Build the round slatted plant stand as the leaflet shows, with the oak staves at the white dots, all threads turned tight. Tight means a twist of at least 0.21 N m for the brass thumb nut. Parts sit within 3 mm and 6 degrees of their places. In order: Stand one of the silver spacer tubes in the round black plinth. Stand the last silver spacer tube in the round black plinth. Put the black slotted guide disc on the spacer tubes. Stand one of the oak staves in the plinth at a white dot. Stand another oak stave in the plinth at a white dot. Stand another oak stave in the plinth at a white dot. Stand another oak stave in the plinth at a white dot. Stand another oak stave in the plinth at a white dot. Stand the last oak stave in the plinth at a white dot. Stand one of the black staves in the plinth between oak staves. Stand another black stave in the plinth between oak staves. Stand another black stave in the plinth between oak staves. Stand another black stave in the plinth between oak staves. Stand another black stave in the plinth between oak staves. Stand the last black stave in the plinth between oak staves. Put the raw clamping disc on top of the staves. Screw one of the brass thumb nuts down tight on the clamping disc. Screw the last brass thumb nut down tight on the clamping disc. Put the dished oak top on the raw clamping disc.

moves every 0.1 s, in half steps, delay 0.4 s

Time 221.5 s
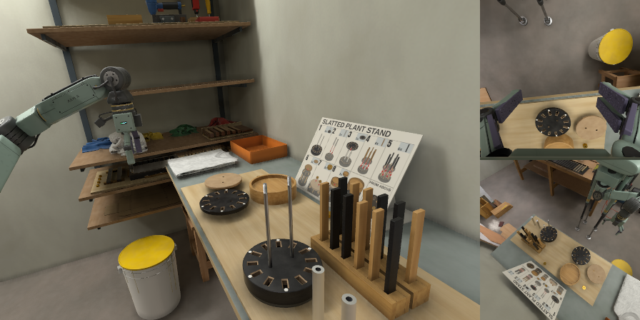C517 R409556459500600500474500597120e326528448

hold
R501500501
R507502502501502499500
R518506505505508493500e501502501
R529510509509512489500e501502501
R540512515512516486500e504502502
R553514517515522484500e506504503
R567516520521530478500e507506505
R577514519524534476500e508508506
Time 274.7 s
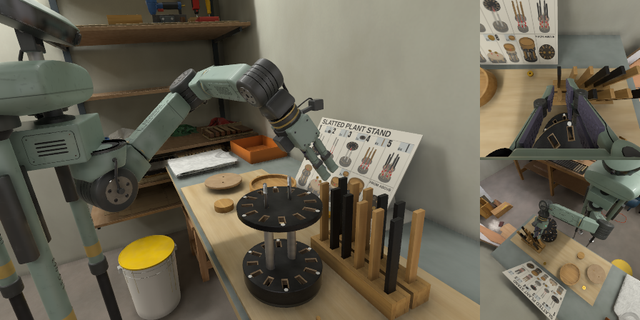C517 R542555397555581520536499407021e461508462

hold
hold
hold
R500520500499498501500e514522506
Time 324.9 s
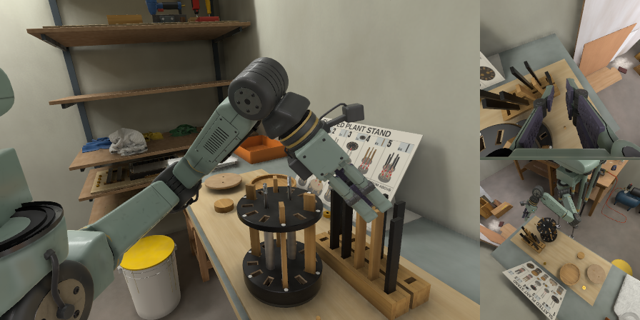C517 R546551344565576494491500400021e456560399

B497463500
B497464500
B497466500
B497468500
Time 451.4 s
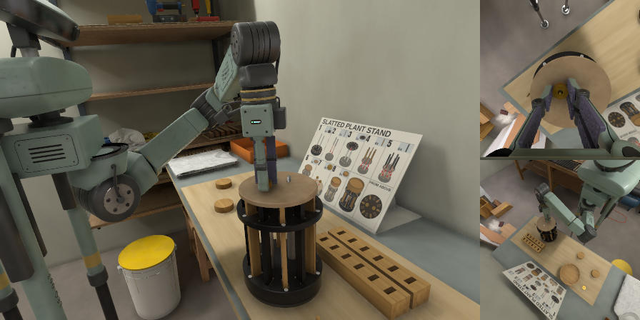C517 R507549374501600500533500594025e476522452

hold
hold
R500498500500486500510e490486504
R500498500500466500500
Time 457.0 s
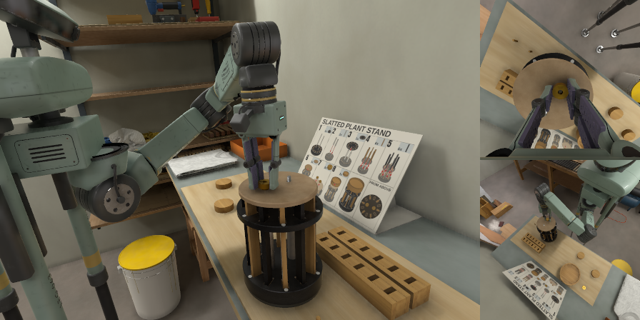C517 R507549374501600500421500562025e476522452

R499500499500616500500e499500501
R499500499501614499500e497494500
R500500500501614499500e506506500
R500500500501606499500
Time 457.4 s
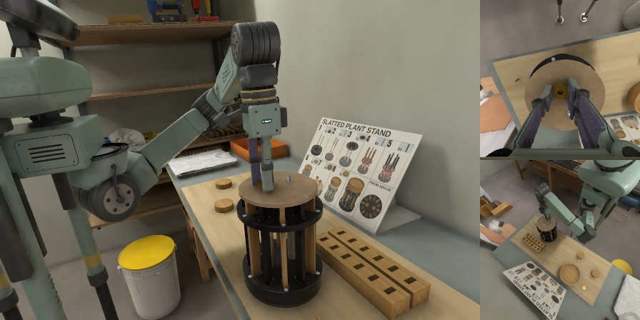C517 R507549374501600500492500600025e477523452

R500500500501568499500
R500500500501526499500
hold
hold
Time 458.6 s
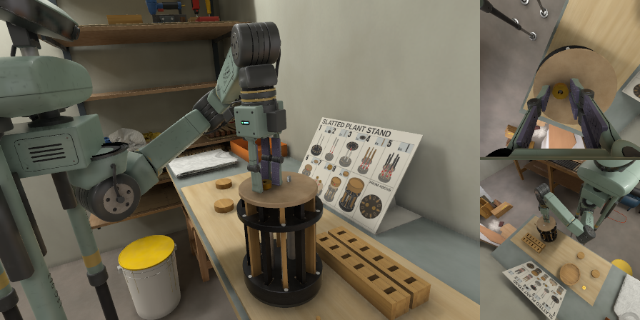C517 R507549374501600500559500581035e478524452

R501500501497386500500e501504501
R501500501499386501500e497500500
R500500500500386500500e501502499
R500500500500384500500e504504499
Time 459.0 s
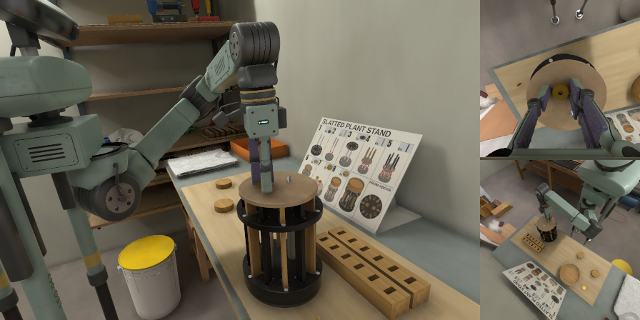C517 R507549374501600500482500598035e470513453

R500500500500388500500e506506500
R500500500499386501500e504506502
R500500500497388500500e499500501
R500500500499388499500e496496501
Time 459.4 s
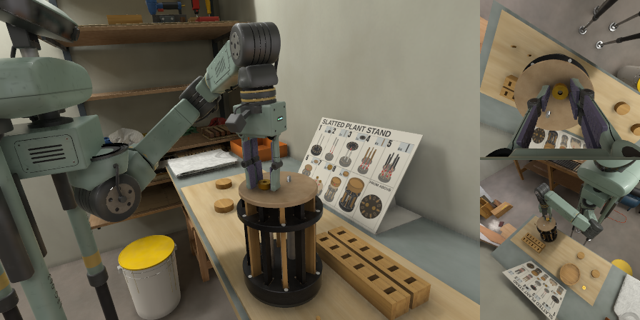C517 R507549374501600500416501554035e470514453

R500500500500388500500e500500500
R500500500500388500500e503502500
R500500500499388501500e499498499
R499500499499388501500e497496500
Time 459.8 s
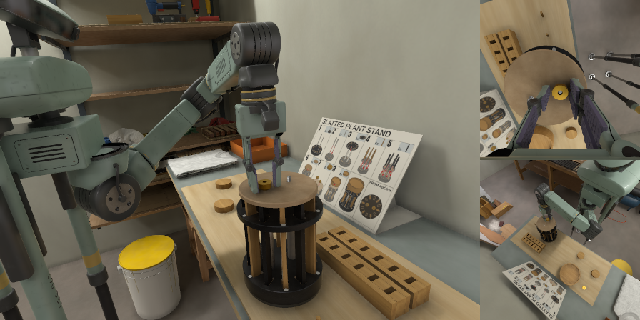C517 R507549374501600499403501476035e470514453

R500500500500388500500e500500500
R500500500500388500500e503502500
R500500500500388500500e497498500
R500500500499386501500e497496500
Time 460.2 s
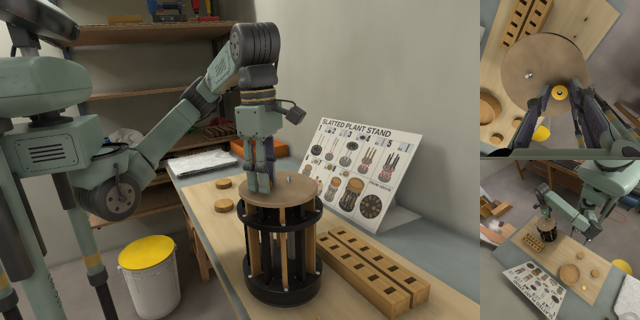C517 R507549374501600500451500413035e470514453

R500500500499386501500e500500500
R500500500500386500500e501502501
R500500500500388500500e499498499
R500500500500392500465e497498500
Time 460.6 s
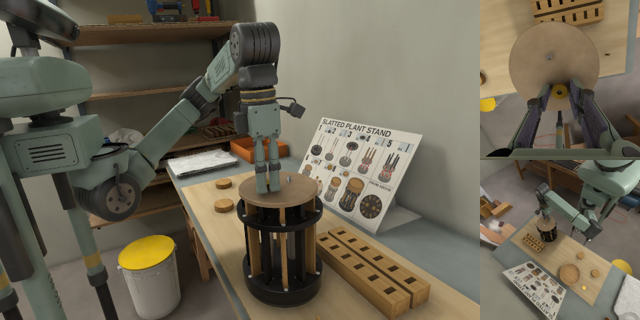C517 R507549374501600500529500404035e470514453

R500500500500418500500
R500500500500452500500
R500498500500476500500e493492501
hold
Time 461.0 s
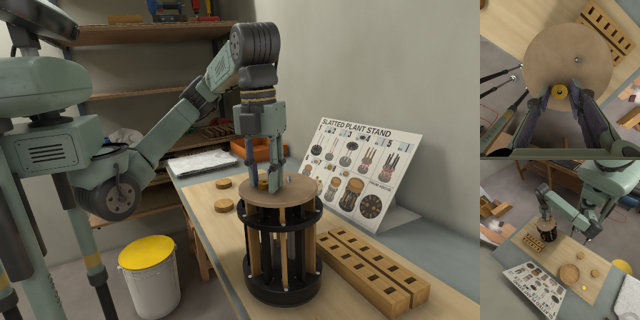C517 R507549374501600500590499456035e470513453

hold
hold
R501498499500524500500
R501498499500550500500
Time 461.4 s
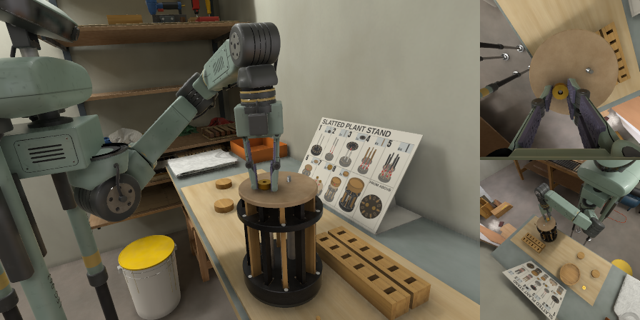C517 R507549374500600500599500487026e468511453

R501498499500580500500
R501498499500602500500e543556499
R501498499500614500500e536546497
R501498499500614500500e524528494
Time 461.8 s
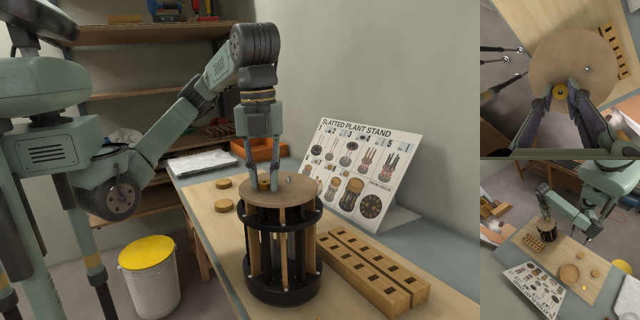C517 R507549374500600500597500477025e469512453

R501498499500616500500e510512499
R501498499500616500500e501500499
R500498497500618500500e501500499
R500498497501618499500e503502497
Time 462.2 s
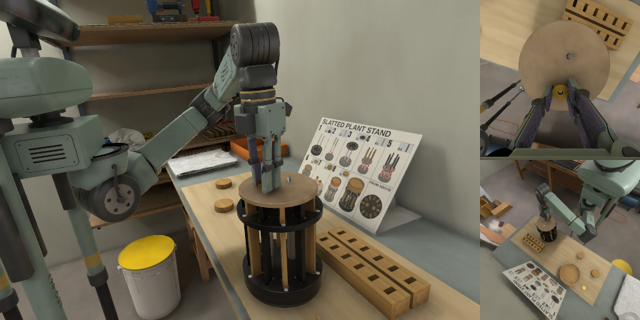C517 R507550375501600500558500419025e476521453

R500498497501618499500e499496499
R500498497501618499500e497494500
R500498497501616499500e500496497
R500498497501616499500e501498499
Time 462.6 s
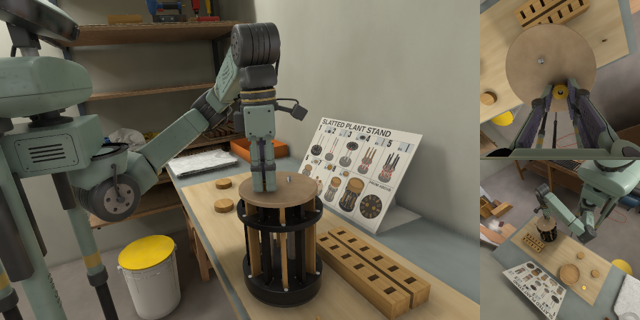C517 R507550375500600500482500402025e477523453

R500498497501618499500e499494499
R499498496501618499500e497494500
R497498497501618499500e499498499
R497498497500616497500e500500500
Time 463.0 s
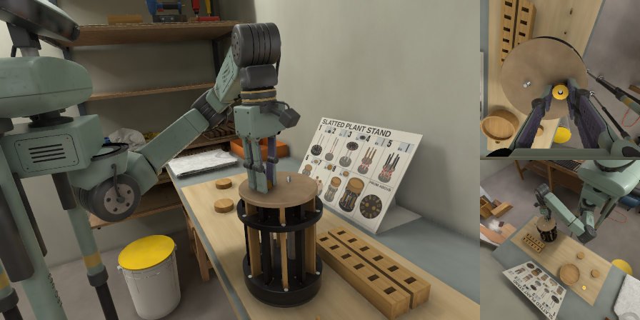C517 R507550375500600500416500446025e477523453

R499498499499616499500e497496500
R499498499500614500500e499498501
R499498499500590500500e496494501
R500500500500478500500e500500500
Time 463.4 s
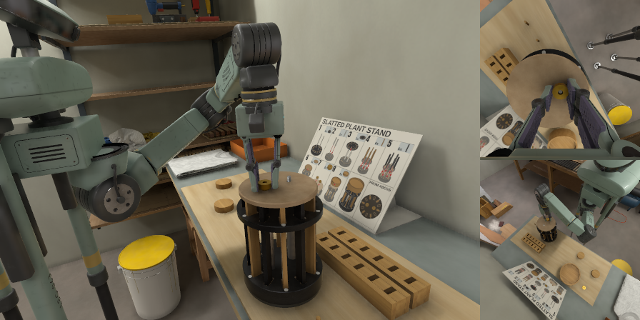C517 R507550375500600500403500526025e477522452

hold
hold
hold
hold
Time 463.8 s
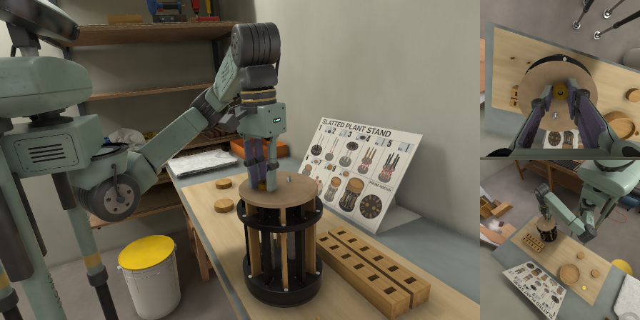C517 R507550374500600500438501579025e476522453

R501500501500516500500
R501500501500532500500e500500500
R501500501500542500500e493490501
R501500501500542500500
R501500501501528499500
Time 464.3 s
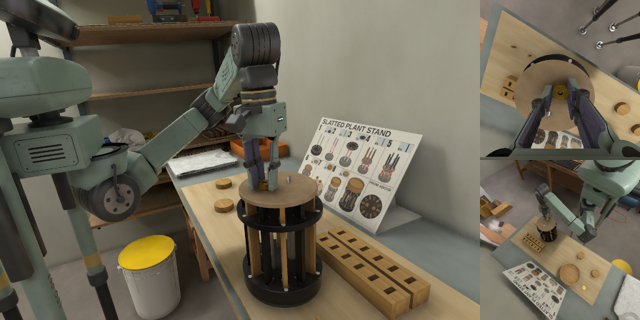C517 R507550374500600500422500563025e476522453

hold
hold
R500500500500500500500
hold
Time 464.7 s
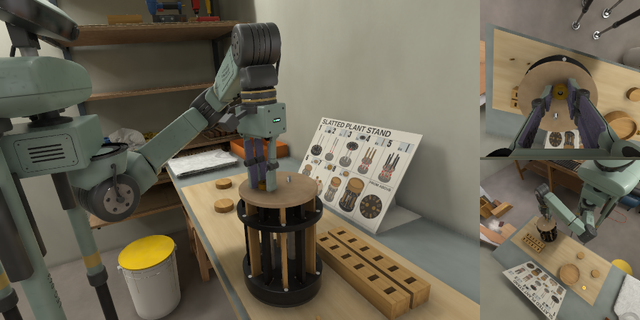C517 R507550374500600499441500581025e476522453

hold
hold
R500500500500500500513
hold
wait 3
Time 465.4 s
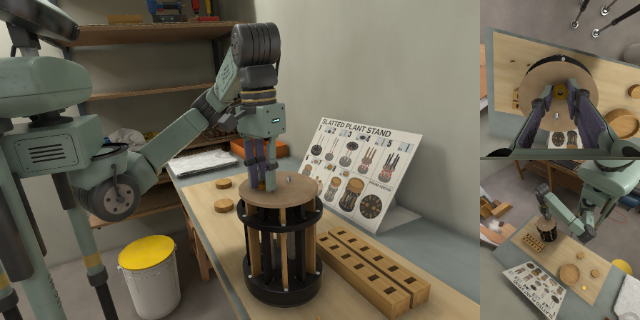C517 R507550374500600500442500582025e477522453

hold
R501480501500504500500
R504462504500504500506
R505462517500498500500
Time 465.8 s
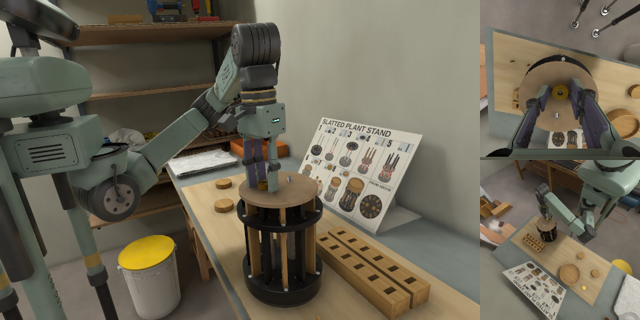C517 R507550374500600500442500582038e477522453

R507478534500492500500
R511496563500482500500e464502535
R517506584500474500500e435490551
R518512600500468500500e425492554
R520514606501468499500
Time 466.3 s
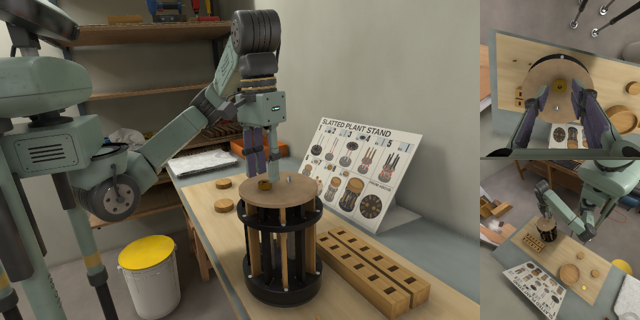C517 R507544376500600500443500582044e476520452

R522514607501466499500
R522514610500466500500e444514540
R520514611500466500500e432492532
R520514611501466501500e434488525
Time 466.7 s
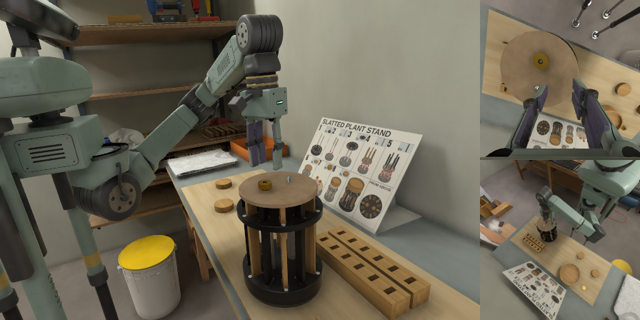C517 R510544392500600500430500571044e465519461

R520514609503466500500e451498520
R522516607501466499500e464512519
R519518607501466499500e468514518
R516522610500466500500
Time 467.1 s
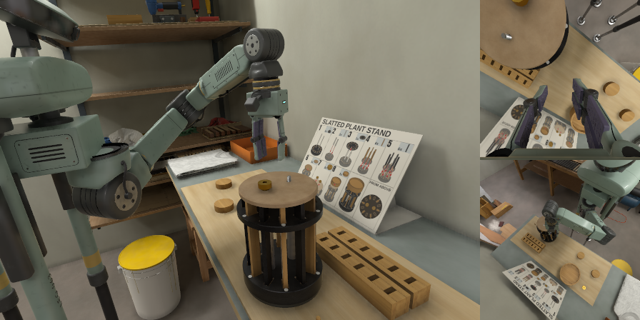C517 R515547415500600499415501552044e452522470

R510528607501466499500
R506534605503466500500
R502542603503464500500
R499546600501464499500
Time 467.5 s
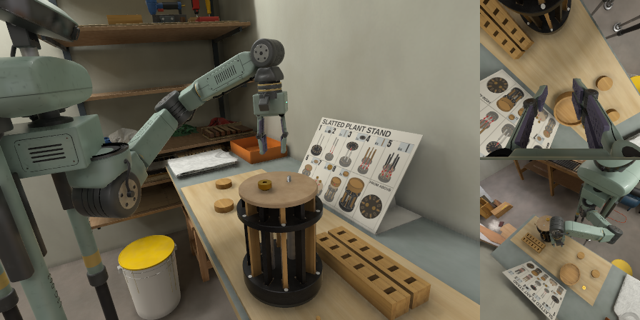C517 R519551437500600500404500530044e443523474

R495550599501466499500
R494552597500468500500
R494552597500466500500
R494554600501466499500e479498503
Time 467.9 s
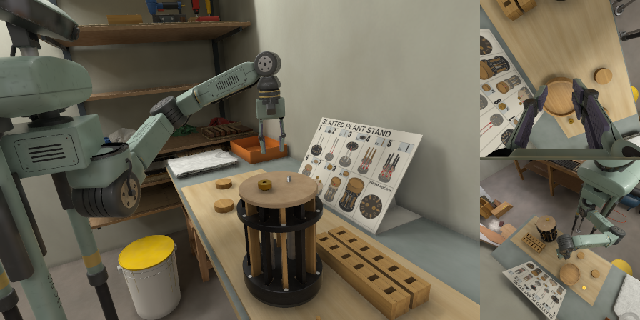C517 R521558460500600500400500505044e438527477

R494552597501466499500e484494501
R492550599503466500500
R494552597501466499500
R495552596501468499500
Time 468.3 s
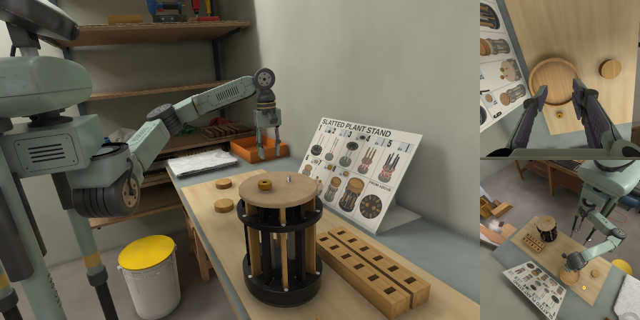C517 R519568480500600499402500480044e433533480

R494552597501466499500
R494552595500466500500
R494554586501470499500
R497556571503476500500
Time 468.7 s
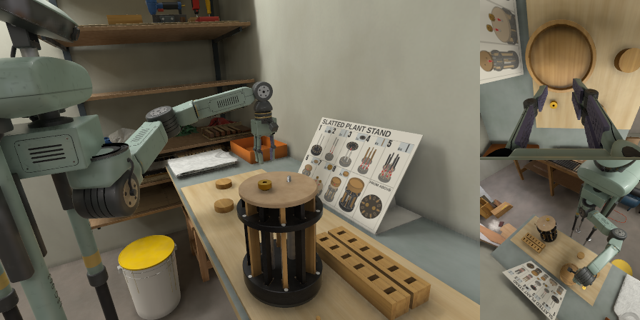C517 R518579501500600500410500457044e431535481

R499550541503486500500
R502544517
R503526503
hold
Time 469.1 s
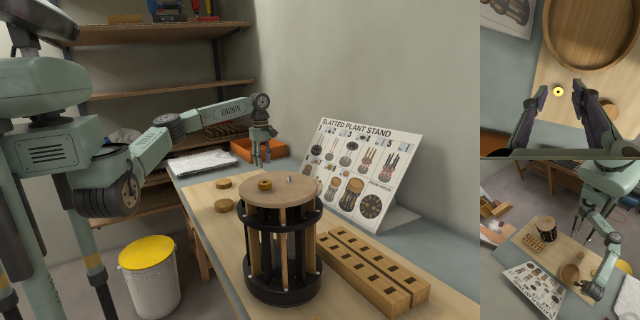C517 R516590521500600499422500437044e436541482

hold
hold
hold
hold
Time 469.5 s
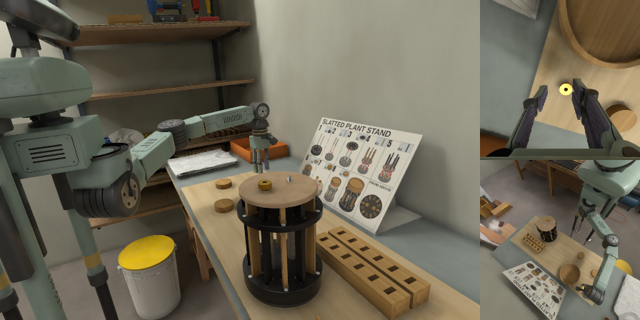C517 R516599527500600500427500432044e438545482

hold
R498488489
R495476477
R491458463500498500500
R490448453
R489440446
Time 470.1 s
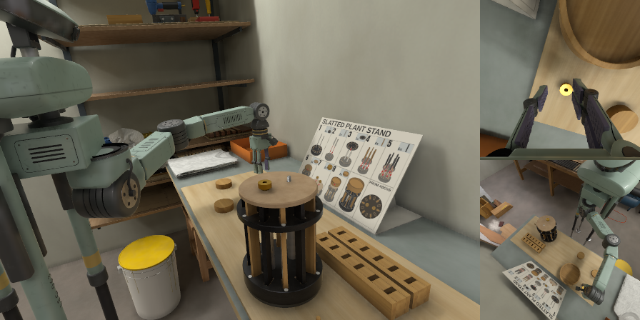C517 R516599526500600500426500432044e437545482

R488446448
R492456459
R494472473
R497486484
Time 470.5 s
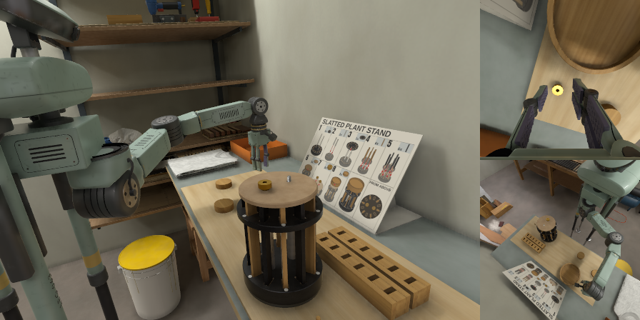C517 R515591519500600501427501432044e432541482

R499494493
R500500500
hold
hold
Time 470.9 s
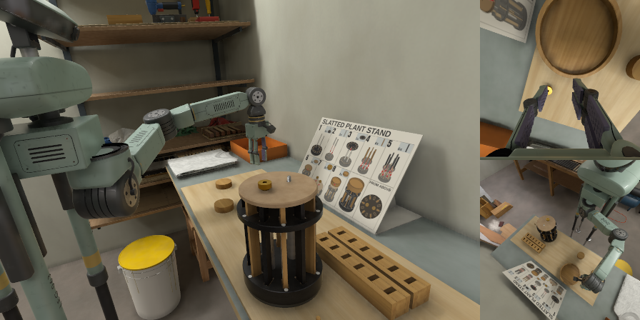C517 R513582511500600501427501432044e428536482

hold
hold
R485494495
R468488491
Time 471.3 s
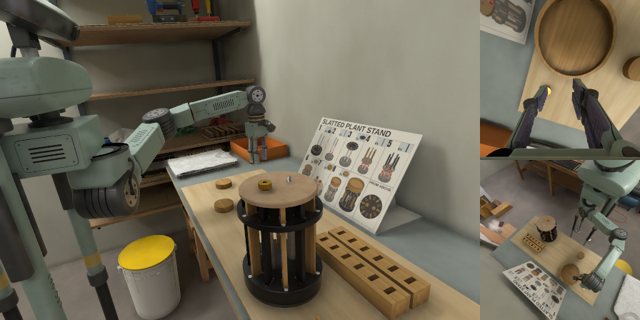C517 R513582510500600500427500432044e428535482

R448482488
R441480486
R447482486
R459486491
R479492495
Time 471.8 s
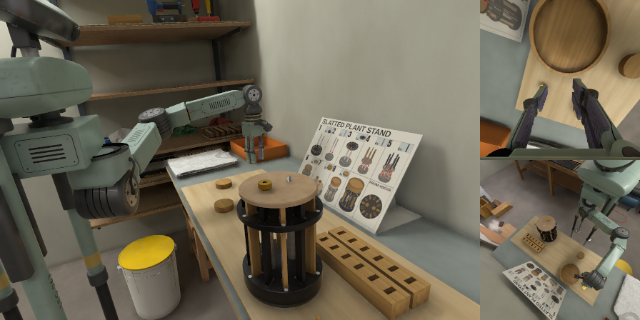C517 R508580509500600501427500432044e424535482

hold
hold
hold
hold
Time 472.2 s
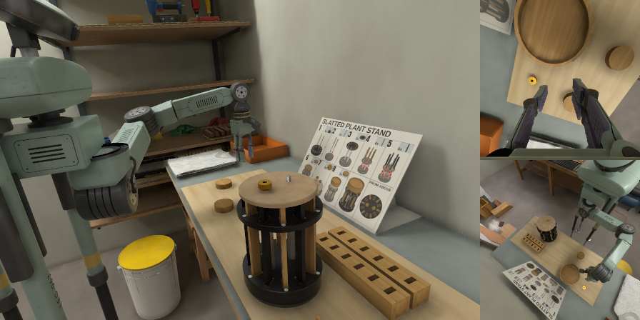C517 R498577506500600501427501432044e413533481

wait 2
R509510513
R519522526
R530538543
R538546554
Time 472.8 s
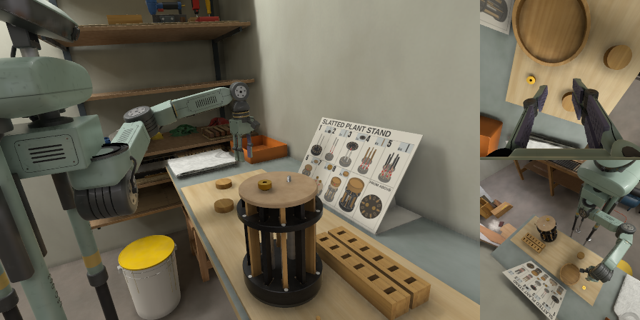C517 R498577506500600500427500432044e413532481

R540548559
R536544554
R529534541
R521526529
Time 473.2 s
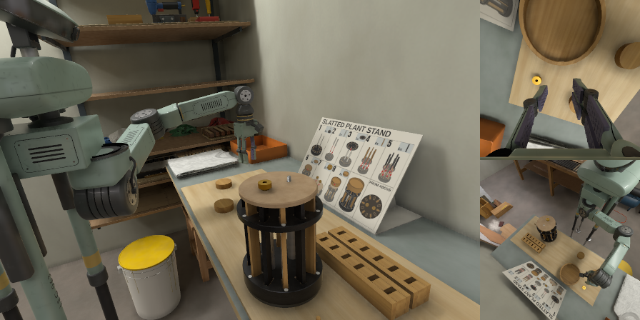C517 R503582513500600500427500432044e417535482

R516526523501498499500
R513534520
R509540513
R503536506
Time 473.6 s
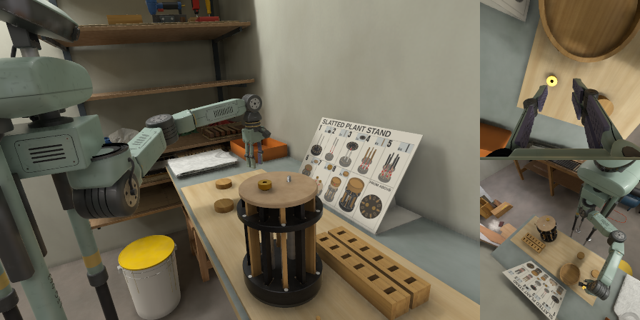C517 R509591523500600499427499432044e429540483

R500520500
R500508500
hold
hold
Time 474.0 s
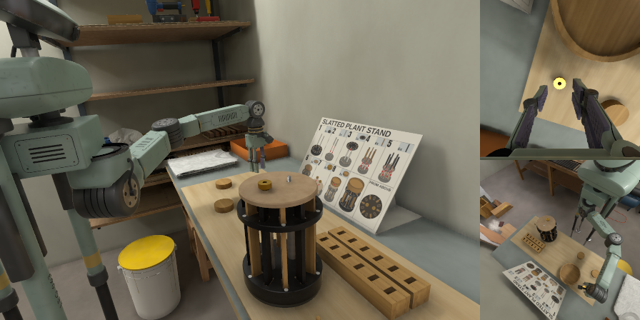C517 R512598526500600500428500431044e433544483

hold
hold
hold
R500512500
R501524501
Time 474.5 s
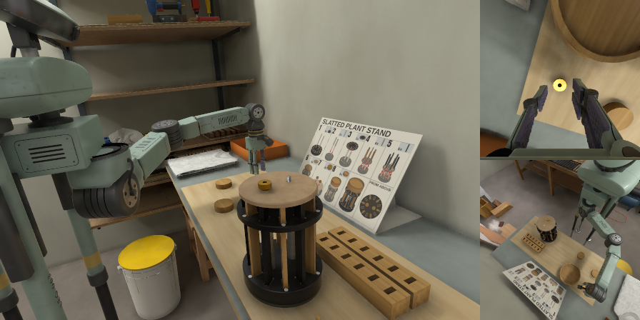C517 R512600526500600500428500431044e432545483

R499532501
R499530501
R500526500
R501522499
R501514499
hold
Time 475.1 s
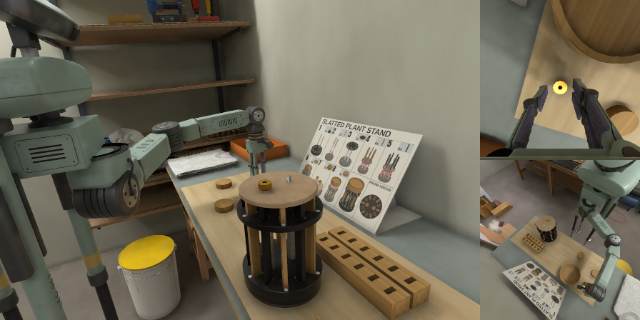C517 R512604526500600500428500431044e432547483

hold
R500500500500500500460
R500500500500500500460
R500500500500500500460
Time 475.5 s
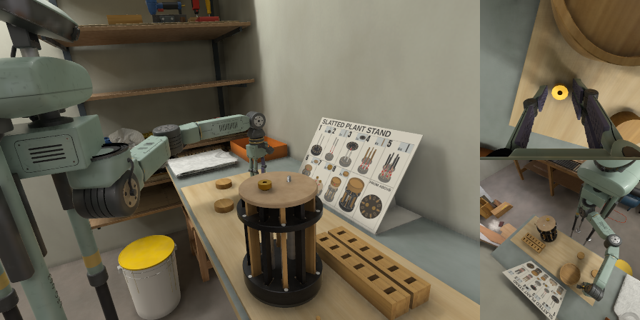C517 R512608526500600500428500431044e432550484

R500500500500500500461
hold
hold
hold
